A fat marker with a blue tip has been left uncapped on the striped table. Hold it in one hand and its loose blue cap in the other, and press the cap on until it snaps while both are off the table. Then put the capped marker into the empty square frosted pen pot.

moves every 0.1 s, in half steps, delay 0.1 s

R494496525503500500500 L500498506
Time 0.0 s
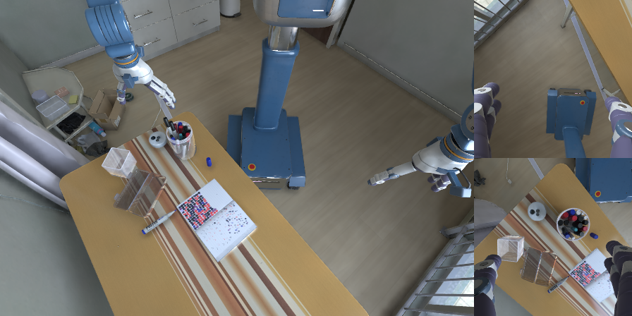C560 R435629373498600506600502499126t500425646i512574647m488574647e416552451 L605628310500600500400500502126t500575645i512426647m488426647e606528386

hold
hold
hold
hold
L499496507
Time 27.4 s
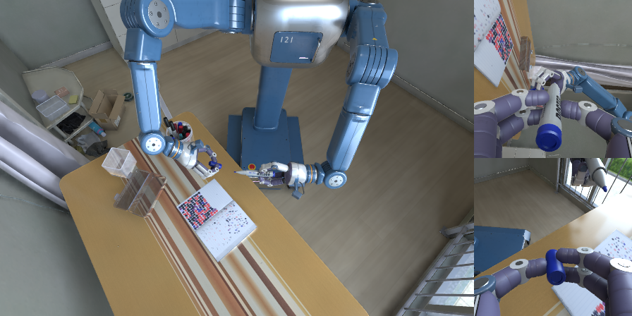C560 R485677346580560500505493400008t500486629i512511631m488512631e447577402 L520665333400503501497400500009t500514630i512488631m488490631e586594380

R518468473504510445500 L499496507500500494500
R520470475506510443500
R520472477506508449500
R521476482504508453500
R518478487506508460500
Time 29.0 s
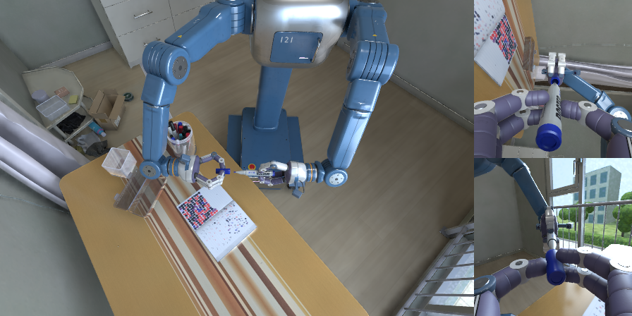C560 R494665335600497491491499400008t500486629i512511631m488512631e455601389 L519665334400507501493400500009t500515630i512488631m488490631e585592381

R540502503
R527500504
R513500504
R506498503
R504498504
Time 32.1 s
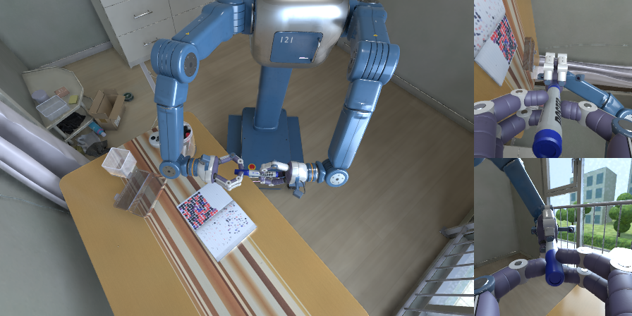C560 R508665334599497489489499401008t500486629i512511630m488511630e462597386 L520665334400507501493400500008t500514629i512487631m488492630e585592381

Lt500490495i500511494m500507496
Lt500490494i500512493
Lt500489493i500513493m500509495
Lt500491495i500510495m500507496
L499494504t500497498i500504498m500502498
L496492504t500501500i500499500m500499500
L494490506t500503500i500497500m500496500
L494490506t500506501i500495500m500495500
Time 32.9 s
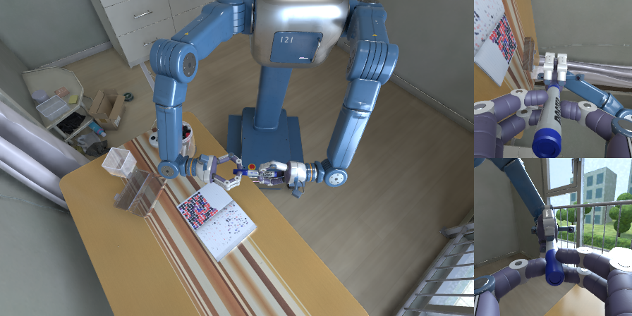C560 R507665334599497489489499401008t500486629i512511631m488511630e461597387 L519665334400507501493400500008t500514629i512486632m488491630e585592381

L492492506t500507500i500494499m500490500
L489496506t500503500i500495499m500490500
L489498506m500491501
L490500507t500503501i500496500m500491501
L494502506i500498500m500496501
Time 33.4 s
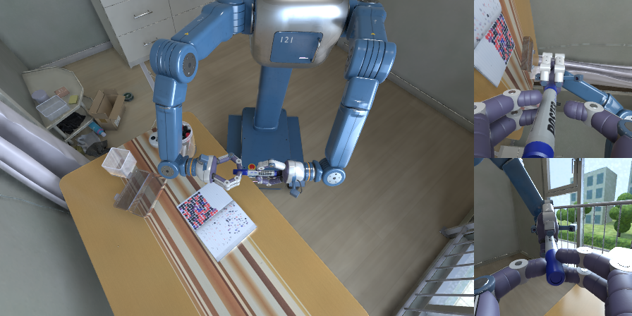C560 R507665334599497489489499401008t500486629i512511631m488511630e461597387 L517664334400507501493400500023t500520629i512480631m488480630e583591382

L499504504t500503500m500499500
L501502504
L503498506
Lm500501500
hold
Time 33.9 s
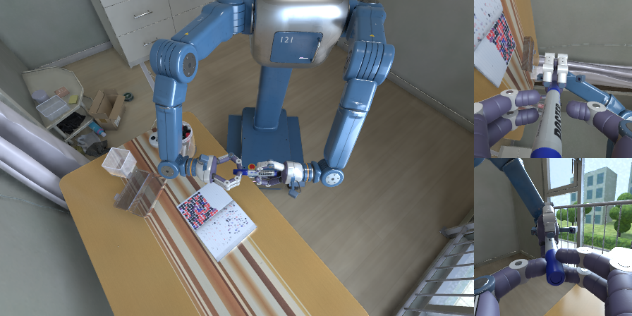C560 R507665334599497489489499401008t500486629i512511631m488511630e461597387 L517665334400507501493400500029t500523629i512478631m488477631e583592381

hold
R484496504500500503500 L513496504t500505500i500495500m500496500
R466492506499500507500 L533496504
R442480510497498514500 L561496504m500496500
R419466516496496524500 L582496503
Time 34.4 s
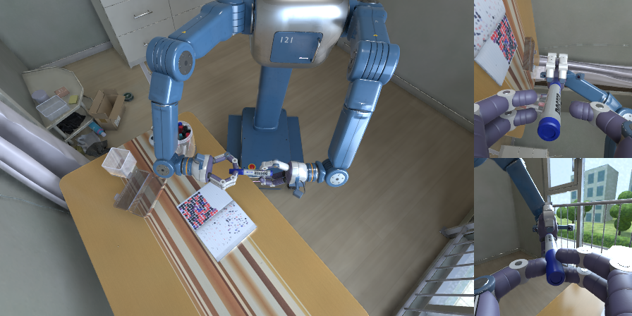C560 R502664334599500489489499401008t500486629i512511631m488511630e459597388 L522665334400507501493400500036t500527629i512474631m488474631e585592381

R402454519494494537500 L585496503
R391444524492492545500 L578496504
R385446527490490550500 L551496506
R381454528492488551500 L525498503
R380464530493488552500 L507498504
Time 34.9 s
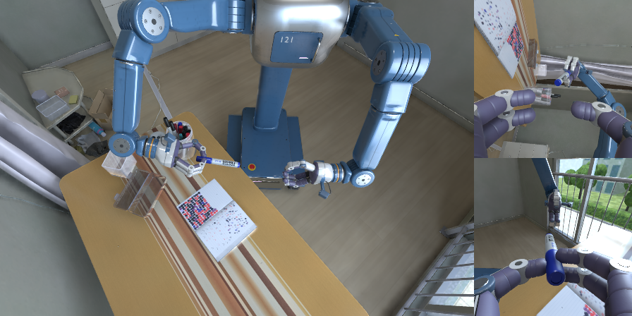C560 R476654339594535495499489401008t500486629i512511631m488511630e442582404 L540665333400506501494400500038t500528629i512473631m488473631e600590378

R378472531493488552500
R381480534492490551500
R380484536490490552500
R380488536492488554500
R380492536493488552500t500513492i500488492 L500498503
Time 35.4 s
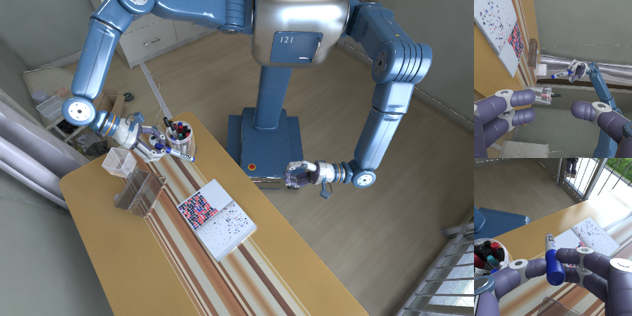C560 R443650346569573498515484403008t500486629i512511631m488511630e433575419 L541665333400506501494400500038t500528629i512473631m488473631e601590378

R384496534493490552500
R384498537493490552500
R386500538492490551500
R387502537493490550500
R393504537494490545500
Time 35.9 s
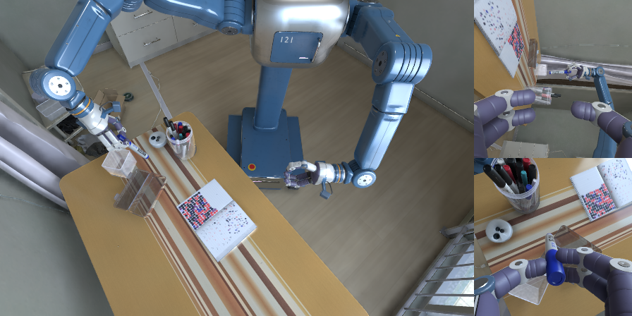C560 R412651353530595496531486406008t500486629i512511631m488511630e428574429 L541665333400506501494400500038t500528629i512473631m488473631e601590378

R408504533496492538500
R434502527496494527500
R458500523497496517500
R482498518500498508500
R497496514501500504500
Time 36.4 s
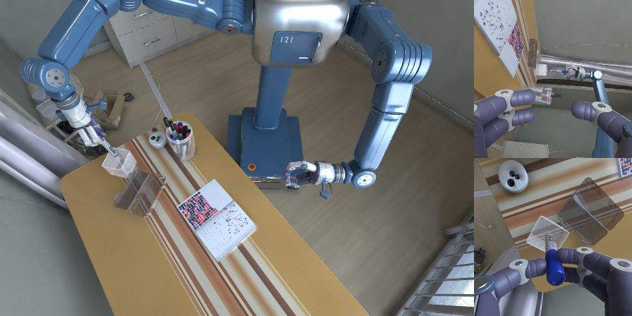C560 R392653357506600493540491409008t500486629i512511631m488511630e424577436 L541665333400506501494400500038t500528629i512473631m488473631e601590378

hold
hold
hold
R503508514
R503524514
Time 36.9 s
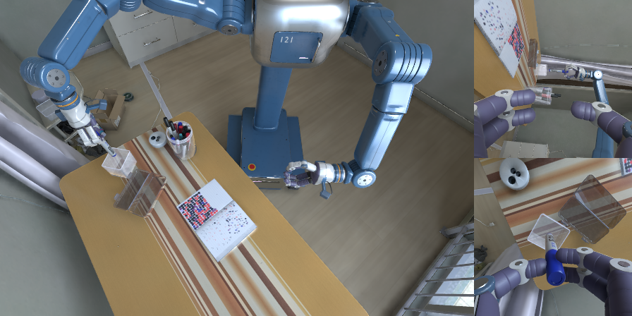C560 R392653357505600493540492409008t500486629i512511631m488511630e424577436 L541665333400506501494400500038t500528629i512473631m488473631e601590378

R501546516
R501566516499502501500
R501574516
R501572516
R503554514
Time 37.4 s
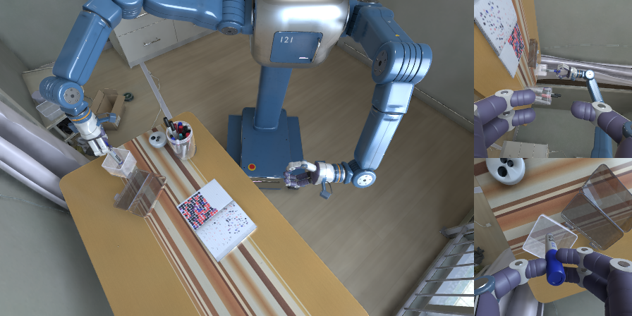C560 R392669357504600493539492408008t500486629i512511631m488511630e423581434 L541665333400507501493400500038t500528629i512473631m488473631e601590378

R501532513
R501518513
R503510514
R503502514500500500500
hold
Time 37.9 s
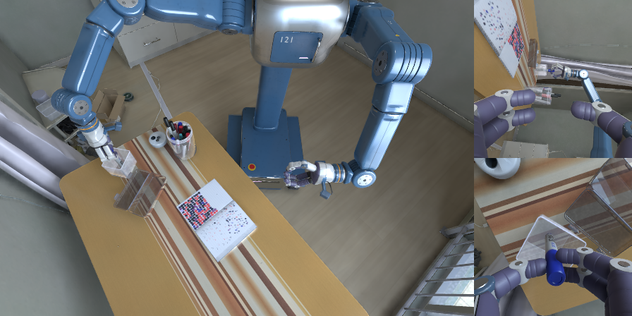C560 R392678357504600493540492409008t500486629i512511631m488511630e423584430 L541665333400506501494400500038t500528629i512473631m488473631e601590378

hold
Rt500510495i500490494m500491495
Rt500503498i500496498m500497498
Rt500499500i500501500m500501500
Rt500497500i500503500m500503500
Rt500495500i500506500m500506500
Rt500493500i500509500m500509500
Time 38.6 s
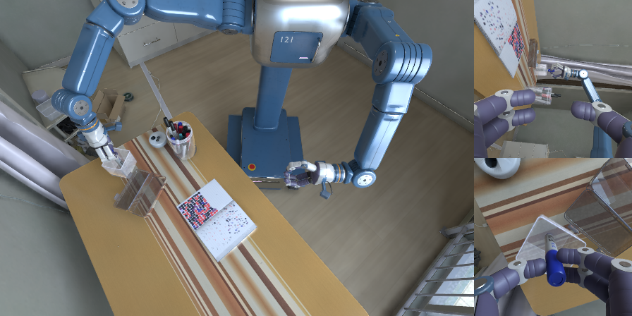C560 R392678357504600493540492409011t500484629i512512631m488513630e423584430 L541665333400506501494400500038t500528629i512473631m488473631e601590378

Rt500496500i500509500m500509500
Ri500508500m500507501
hold
hold
R503496514
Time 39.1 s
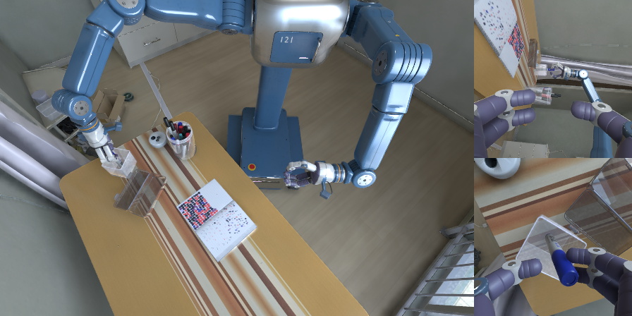C560 R392678357504600493540492409026t500479629i512523630m488522630e423584430 L541665333400506501494400500038t500528629i512473631m488473631e601590378

R501500516i500500501m500500501
R501504516t500492501i500507500m500507500
R500504514t500490502i500508500m500509500
Rt500491501i500506500m500507500
R503482514i500502500m500503500
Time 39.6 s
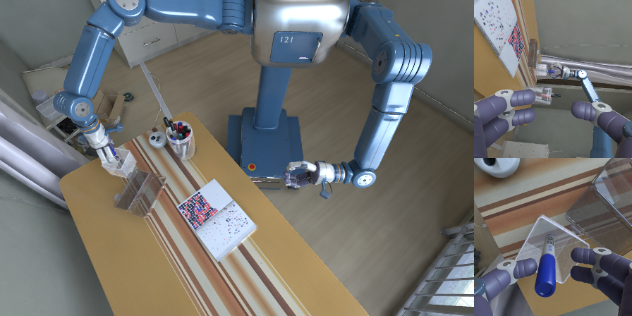C560 R392680357504600493540492409039t500472630i512529631m488529631e423585430 L541665333400506501494400500038t500528629i512473631m488473631e601590378

R504462516
R503434517t500500499m500499500
R501414516
R503412514
R504420516
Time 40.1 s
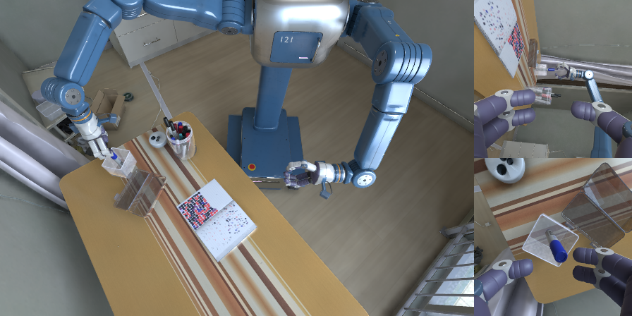C560 R392666357504600492540491409043t500470629i512530631m488529631e423582434 L541665333400506501494400500038t500528629i512473631m488473631e601590378

R504444516
R503470514
R501488516
hold
hold
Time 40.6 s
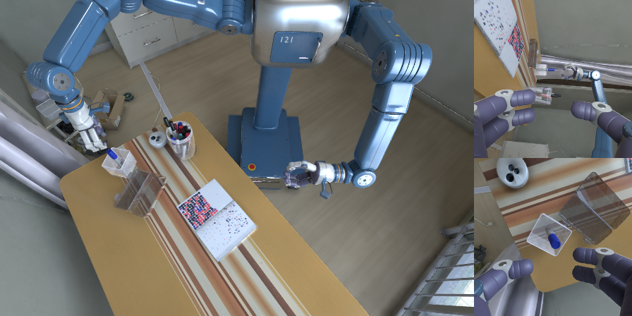C560 R392656357504600493540492409043t500470629i512530631m488529631e423578437 L541665333400506501494400500038t500528629i512473631m488473631e601590378

hold
hold
hold
hold
hold
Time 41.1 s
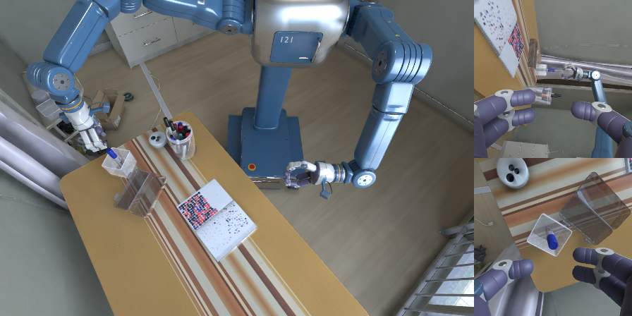C560 R392656357504600493540492409043t500470629i512530631m488529631e423579437 L541665333400506501494400500038t500528629i512473631m488473631e601590378

hold
hold
hold
hold
hold
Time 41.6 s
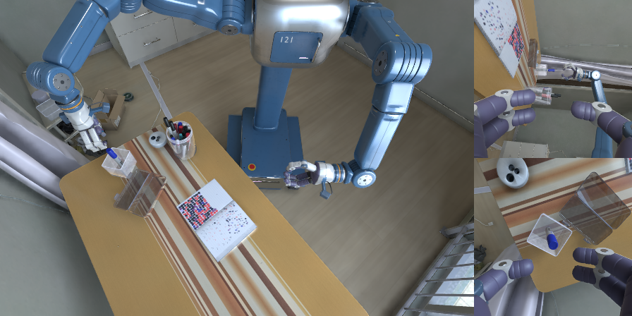C560 R392656357504600493540492409043t500470629i512530631m488529631e423579437 L541665333400506501494400500038t500528629i512473631m488473631e601590378

hold
hold
hold
hold
hold
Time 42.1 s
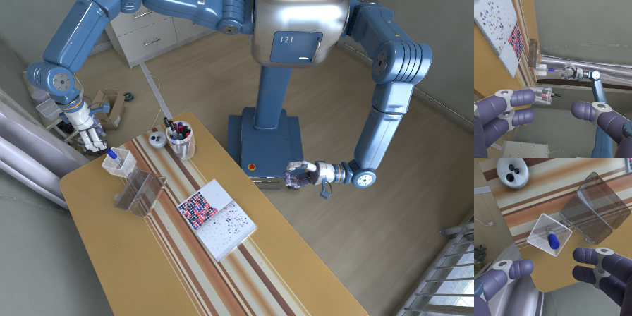C560 R392656357504600493540492409043t500470629i512530631m488529631e423579437 L541665333400506501494400500038t500528629i512473631m488473631e601590378

hold
hold
hold
hold
hold
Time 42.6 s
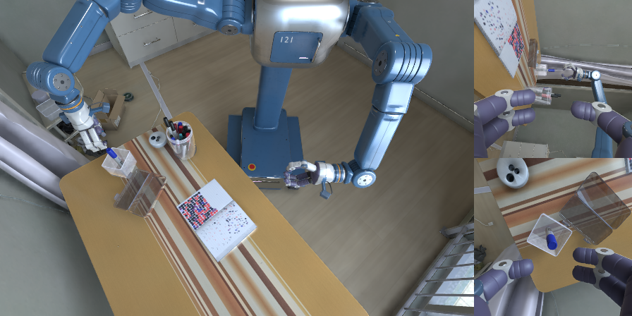C560 R392656357504600493540492409043t500470629i512530631m488529631e423579437 L541665333400506501494400500038t500528629i512473631m488473631e601590378

hold
hold
hold
hold
hold
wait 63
done
